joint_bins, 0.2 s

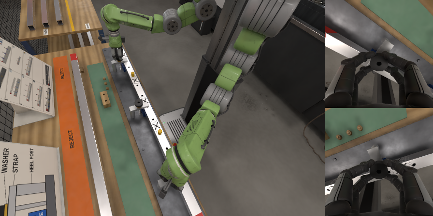R joints 20 -29 78 52 45 -126 133, 435 -324 108, 0 0 -100, -31 -95 0, 17, tips 19 -16 145, 18 17 145, -18 17 145, -18 -18 146. L joints 34 -3 42 70 125 141 -147, 436 437 108, 0 0 -100, 53 -85 0, 14, tips 20 14 144, 18 -16 145, -18 -18 145, -18 19 145. Torso joints 847. Base. Camera 560 504 752, -29 -48 -83, -91 41 8

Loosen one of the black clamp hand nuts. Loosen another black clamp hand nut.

127 131 121 136 131 121 71 5 128 130 127 128 125 125 128 125 126 128 131 125 128 130 124 133 125 133 187 0 128 128 128 128 128 128 128 128 128 128 128 128 127 128 128 128
